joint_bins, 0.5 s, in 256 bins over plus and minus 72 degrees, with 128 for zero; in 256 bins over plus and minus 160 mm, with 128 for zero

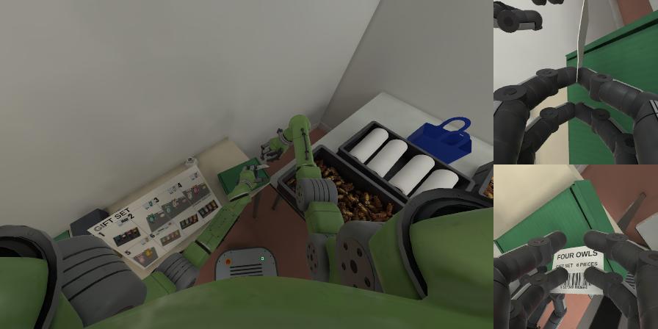R joints 8 6 57 29 64 -112 127, 582 -150 948, 6 45 -89, -11 -88 -46, 13, tips 18 -15 146, 18 14 146, -18 15 146, -18 -15 146. L joints -39 -27 45 66 -20 -36 67, 527 -75 916, 79 -30 -53, -59 -19 -78, 0, tips 18 6 146, 18 -5 146, -18 -5 146, -18 5 147. Torso joints 825. Base. Head -5 58. Camera 103 -8 1657, 53 -5 -85, -9 -100 0

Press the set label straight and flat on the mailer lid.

128 128 128 128 128 128 128 27 128 128 128 128 128 128 128 128 128 128 128 128 128 128 128 128 128 128 129 0 128 128 128 128 128 128 128 128 128 128 128 128 128 128 128 128 128 128
